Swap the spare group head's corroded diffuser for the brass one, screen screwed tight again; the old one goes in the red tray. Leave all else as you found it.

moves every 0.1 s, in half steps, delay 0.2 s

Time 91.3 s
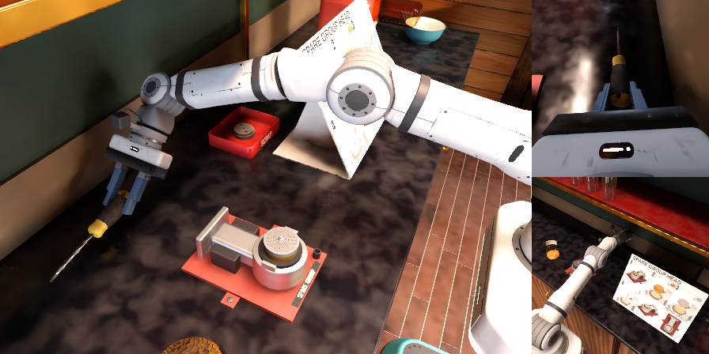C540 R433637388465569436408487537033e540575395

R511460465531422571500
R521448446531422573500
R533440433533422574500
R548434422533422574500
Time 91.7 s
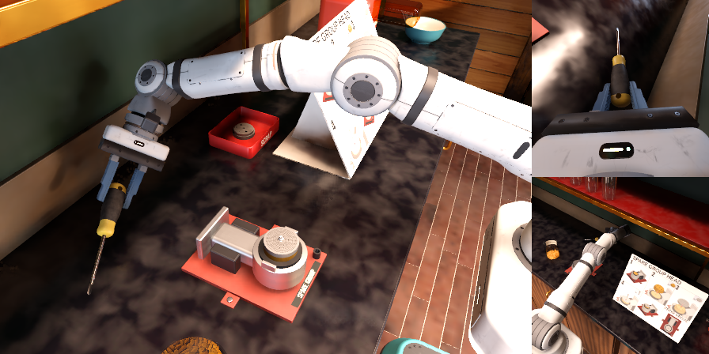C540 R435630383466567434422441479033e540570393

R563432414531424571500
R575434413529428569500
R583438414528434565500
R591446414524438559500
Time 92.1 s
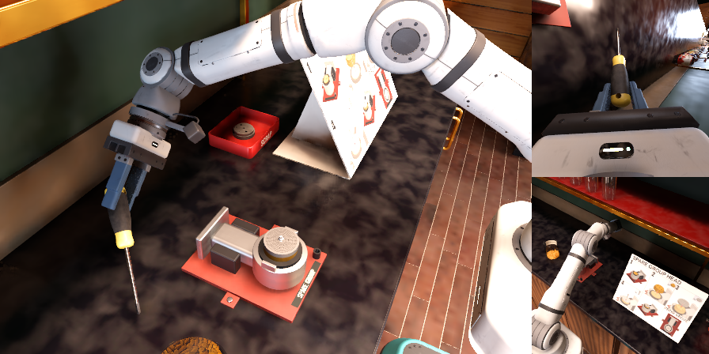C540 R445616366468566433483426435033e547548385

R596454417525440557500
R604460422523442554500
R610464426523444552500
R613472433521446550500
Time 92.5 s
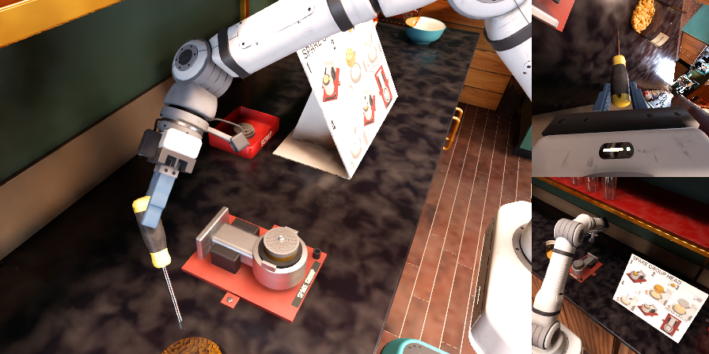C540 R464606348469566432543446428033e562527375

R613482437521446550500
R606504444521448550500
R589524456520452546500
R553530475511468529500
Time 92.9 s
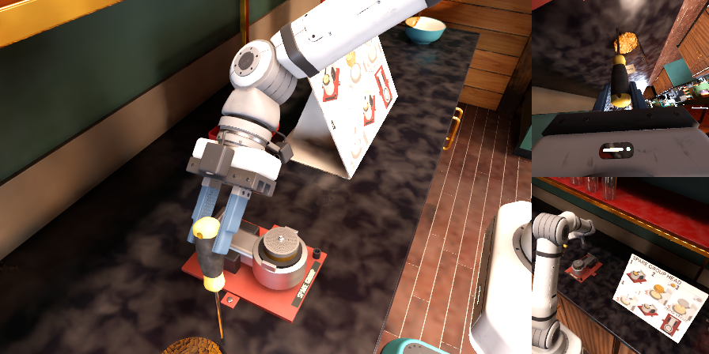C540 R490602332471567432585486450033e583510366

R517524492505486511500
R500516500
R500508500
R500508500
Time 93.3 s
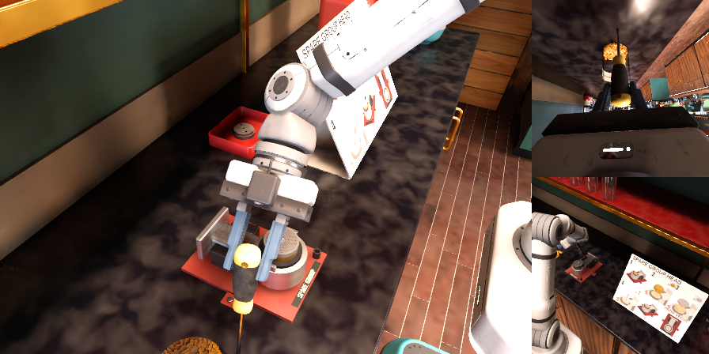C540 R496606329472567431593500462033e585508365

hold
hold
R500510500515500493500
R500512500529500489500
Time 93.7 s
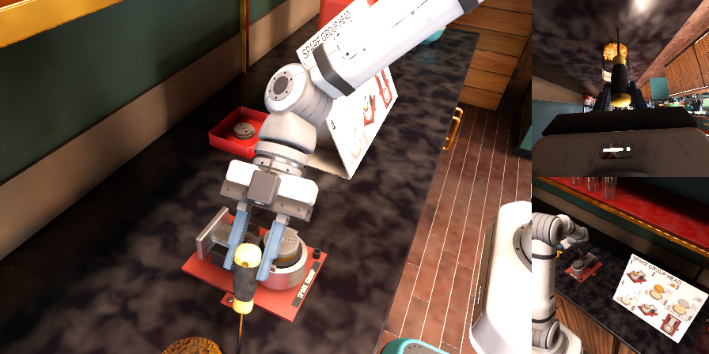C540 R496606329472567431593500462033e585508365

R500512500542500482500
R500514502552502479500
R500514504556502479500
R500512504556502479500
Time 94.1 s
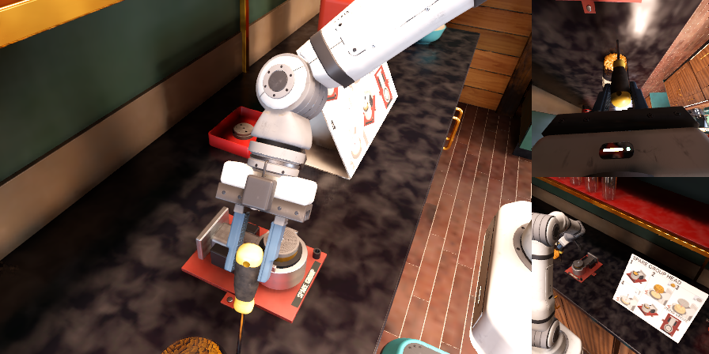C540 R497607329481584450593499463033e586508361

R498510504548502483500
R500510504538502486500
R500508504523502490500
hold
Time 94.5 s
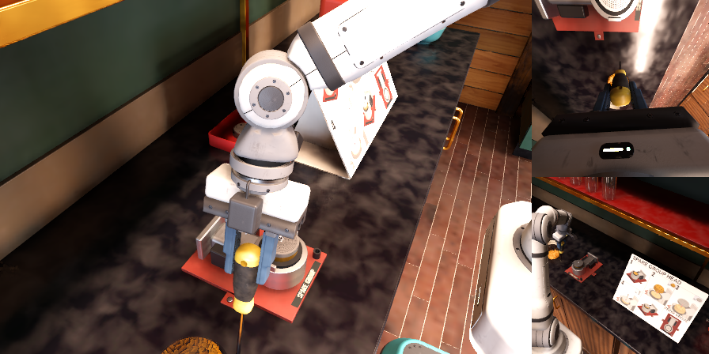C540 R497607330491597477593500463032e585509356

hold
hold
R500492500504498498500
R500470500504496500500
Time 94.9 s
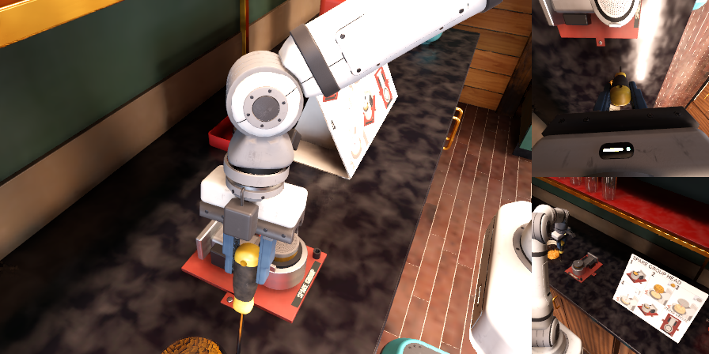C540 R497607330493598482593500462031e584510354

R500434502506486503500
R507406511508474503500
R517396532510466501500
R527400557510462501500
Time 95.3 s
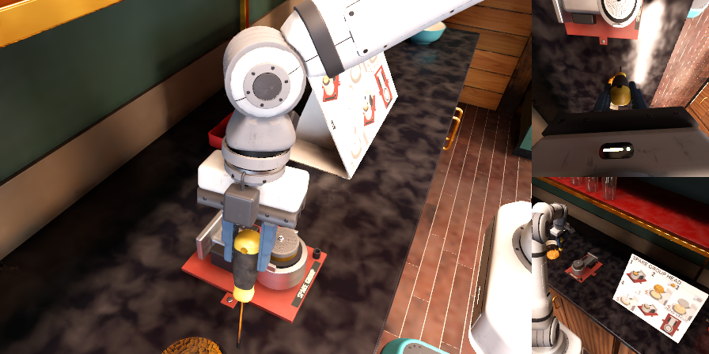C540 R497599330494599486595502469031e586508354

R535410576510462501500
R540422586510462499500
R543446595512462499500
R541470596512464497500
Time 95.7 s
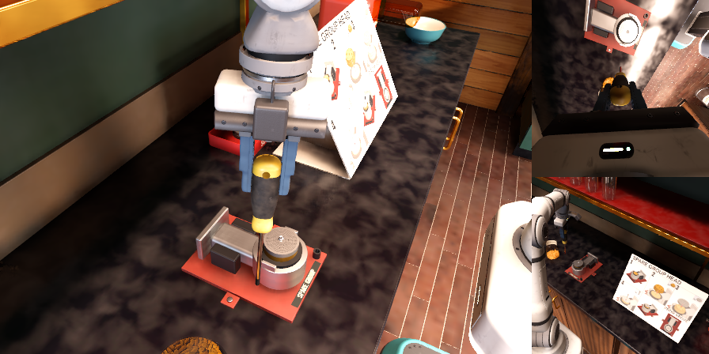C540 R504577345497600492600503500031e597503359

R530502565508472497500
R513524527506482499500
R502532504504490498500
R500520502502494500500
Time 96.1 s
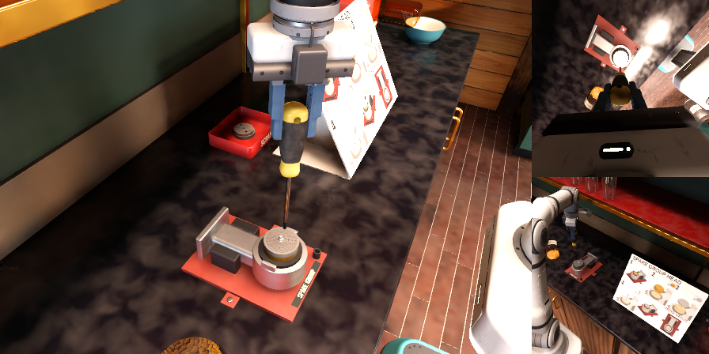C540 R511575358499600498598502520031e603501362

R502510502500496500500
R500504502
hold
hold
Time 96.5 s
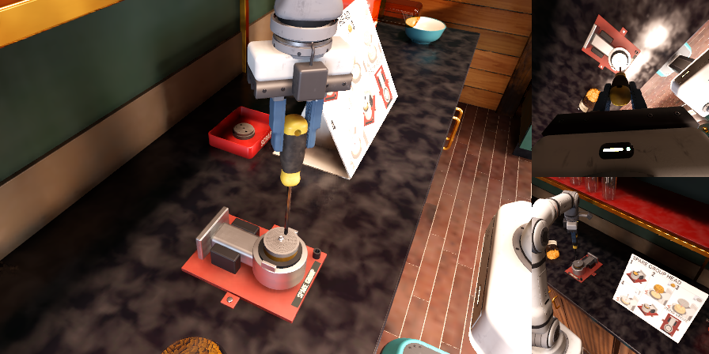C540 R511578358499600498597501523031e602501362

hold
hold
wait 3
R502508498508494501500
R504516498512490501500
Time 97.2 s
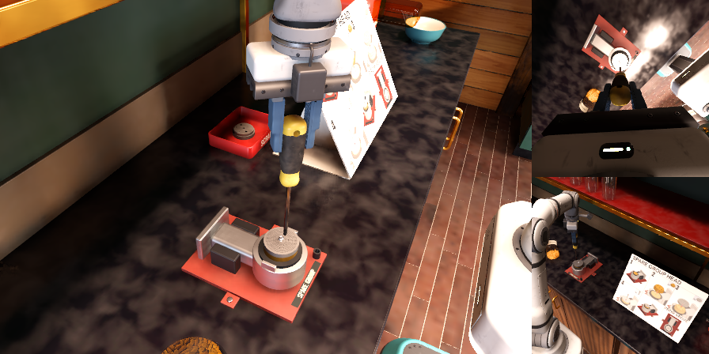C540 R511579358499600498597501523031e602501362

R502516496510492501500
R502512498
R500508502
R500506500
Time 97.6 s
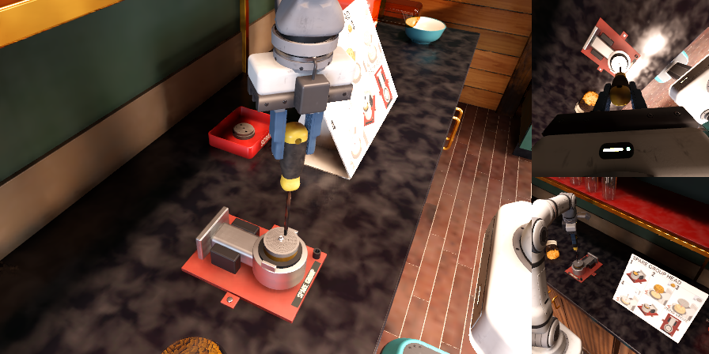C540 R511581358499600504596500528031e602501361

R500504500
R500506500
R502508500
R502508500
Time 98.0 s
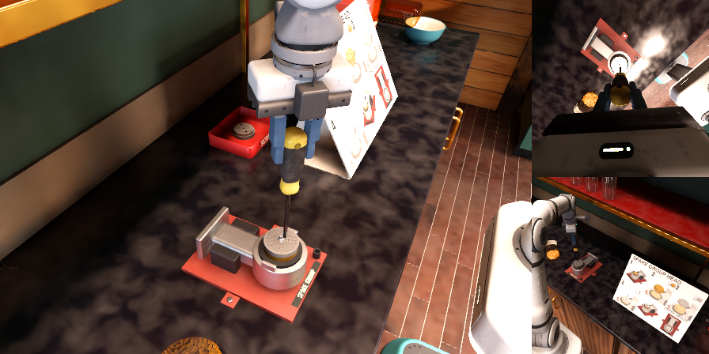C540 R511583358499600504596500528031e602501361

R500506500
R500504500
hold
hold
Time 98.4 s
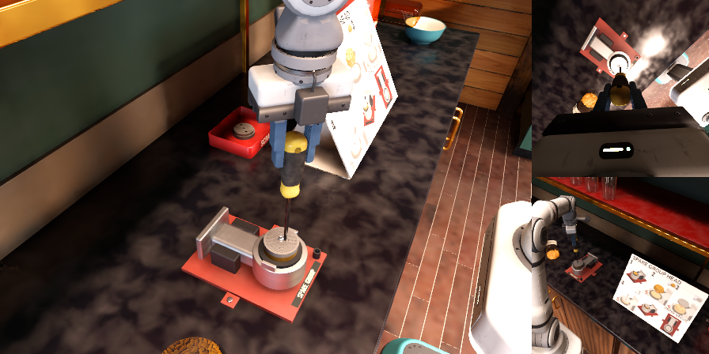C540 R511584358499600505596500528031e602501361

R498506500498548500500
R498508500496594502500
R498508500496616502500
R498508500496620502500
R498508500496620502500
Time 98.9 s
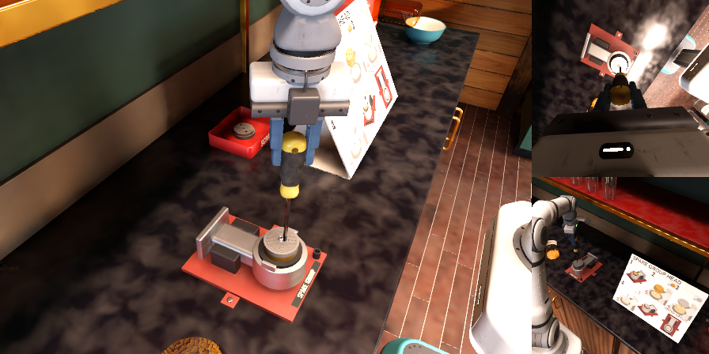C540 R511584358500600504600501497031e601502361

R498508500498620502500
R500508500498620502500
R500508502496620502500
R500508502496620502500
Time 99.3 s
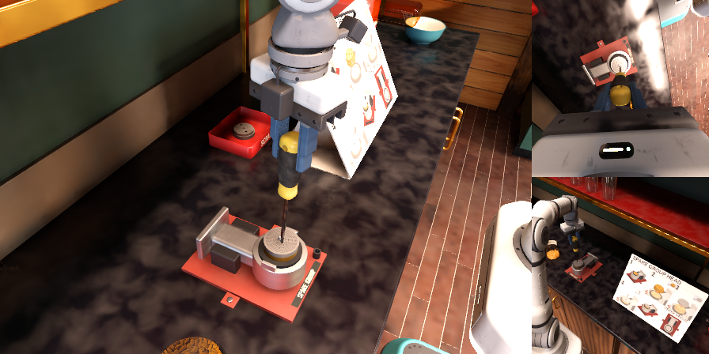C540 R511584358500600501555501416031e601502361

R498508502496620502500
R498508500496620500500
R500508502496620500500
R500508502496620502500
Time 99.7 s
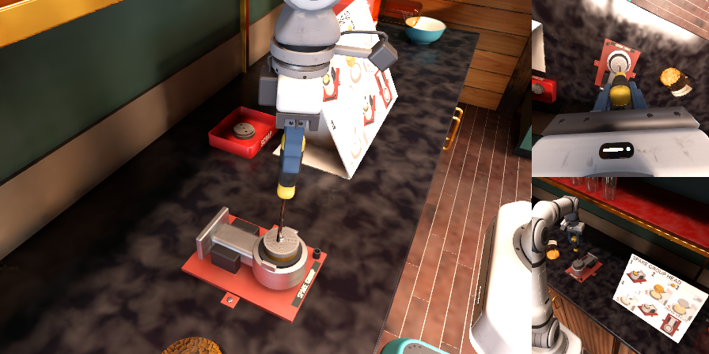C540 R510584358497600499473498404031e602501362

R502508502496620502500
R500508500496620500500
R500508500496620500500
R502508500496620502500
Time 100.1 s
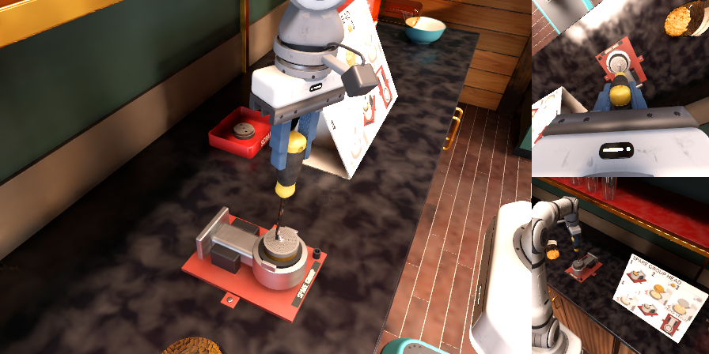C540 R510584358495600499415495448031e603501362

R504508500496620502500
R502508500494620501500
R500508500494620501500
R500508498494620501500
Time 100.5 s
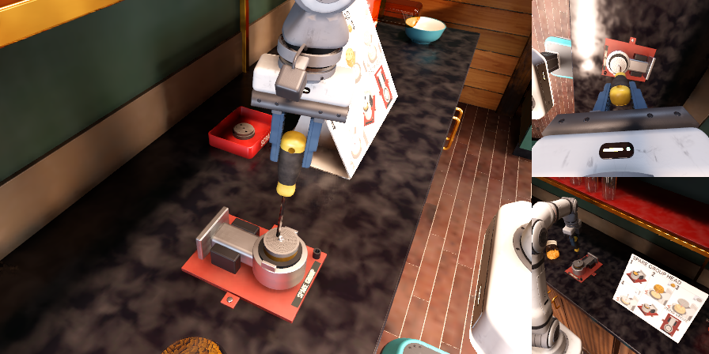C540 R511584359493600501405493531031e604501362

R500506498496612502500
R500498498496574500500
R500490500498522500500
R500488500500458500500
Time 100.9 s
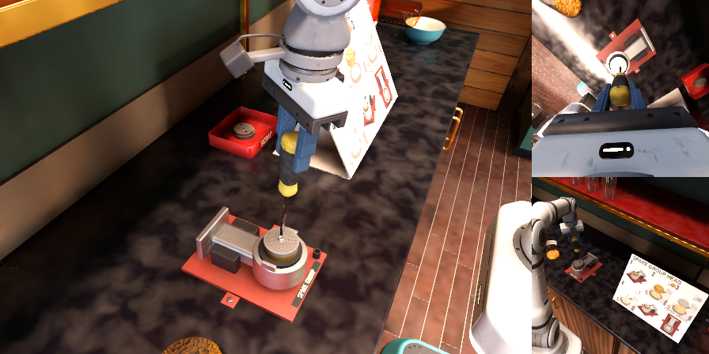C540 R511584359494600504459494591031e604501361

R500492500502410500500
R500498500502388498500
R498500500504382496500
R498500500504382496500
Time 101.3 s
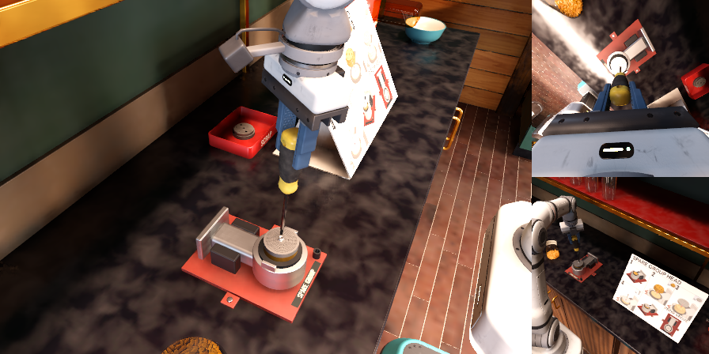C540 R511583359493600503442494581031e605501361

R500500498504382498500
R500500500502382498500
R500498500504382498500
R500500498504382496500
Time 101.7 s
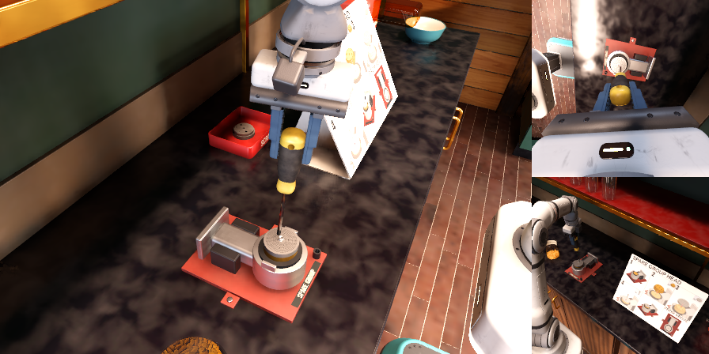C540 R511583358494600500400494500031e604501362

R500500498504380496500
R500500498504380498500
R500500498502382498500
R500500498504382498500
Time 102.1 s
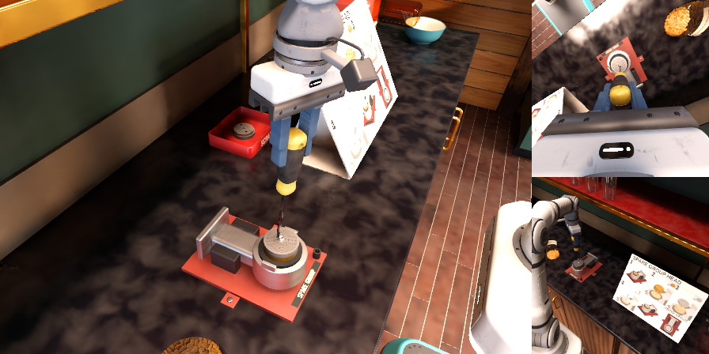C540 R510583358497600499427497432031e603501362

R500500500504382498500
R502498500504380496500
R502498500504380496500
R502498498504382498500
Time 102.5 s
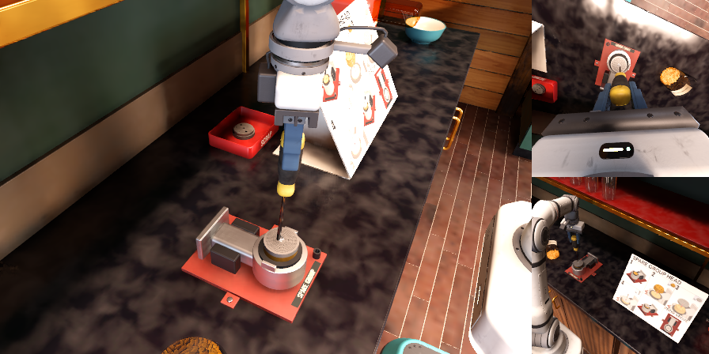C540 R510583358499600499514499401031e601502362

R502500498504382498500
R502498500504382498500
R500500502504382498500
R500500502502382498500
